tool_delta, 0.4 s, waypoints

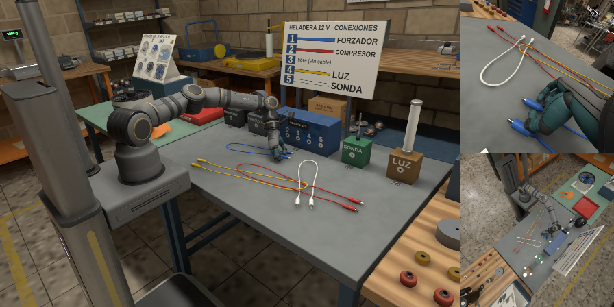R 157 572 1045, 42 90 -9, -47 13 -87, 12, tips 15 22 90, 14 57 91, 5 36 63. Base. Camera 573, -4 46 89, 100 9 0

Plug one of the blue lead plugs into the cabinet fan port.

R500500501500500499493t500505500i501495500m500500499 B500500499
